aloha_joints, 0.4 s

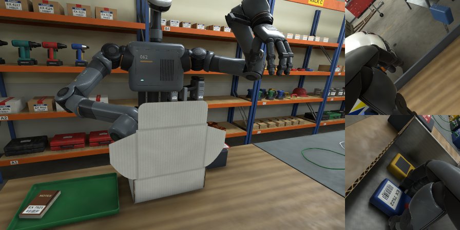R joints 33 41 -49 101 78 -63 -53, 503 -57 21, 7 1 -100, -13 99 0, 41, tips 17 18 124, 26 75 125, 6 75 125, -15 75 121. L joints 49 66 -17 118 65 -98 46, 574 258 418, 0 0 -100, -100 0 0, 96, tips 17 13 122, 29 -106 123, 6 -107 125, -18 -107 121. Torso joints 740. Base. Camera 1087 -128 439, -93 21 -29, 21 98 4
[0.862, 1.158, -0.289, 2.059, 1.127, -1.718, 0.798, 1.00, 0.017, 0.013, 0.122, 0.029, -0.106, 0.123, 0.006, -0.107, 0.125, -0.018, -0.107, 0.121, 0.582, 0.723, -0.850, 1.758, 1.359, -1.104, -0.928, 0.43, 0.017, 0.018, 0.124, 0.026, 0.075, 0.125, 0.006, 0.075, 0.125, -0.015, 0.075, 0.121, 0.740, 0.000, 0.000, 0.000]

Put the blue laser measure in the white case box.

[0.863, 1.158, -0.289, 2.057, 1.126, -1.718, 0.798, 1.00, 0.017, 0.013, 0.122, 0.029, -0.106, 0.123, 0.006, -0.107, 0.125, -0.018, -0.107, 0.121, 0.581, 0.717, -0.854, 1.748, 1.356, -1.098, -0.935, 0.47, 0.018, 0.015, 0.124, 0.026, 0.078, 0.125, 0.006, 0.077, 0.125, -0.015, 0.077, 0.121, 0.739, 0.000, 0.000, 0.000]
